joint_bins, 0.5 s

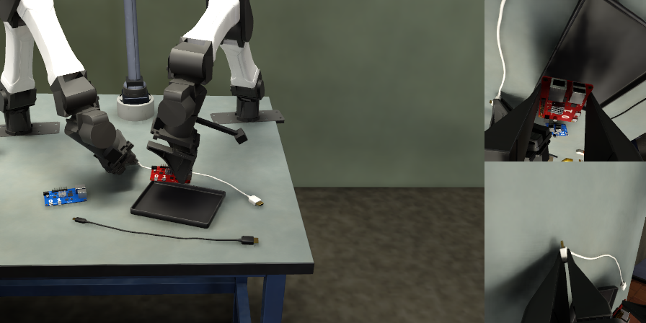R joints 29 21 115 29 47 21, 294 -28 871, -16 68 -71, -17 69 70, 6. L joints 30 39 65 73 72 -71, 435 70 913, -10 -30 -95, 98 -21 -4, 55. Camera 1568 -91 1586, -84 21 -49, 22 97 5

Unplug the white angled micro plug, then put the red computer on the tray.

128 128 128 128 129 128 0 123 154 111 117 137 121 152
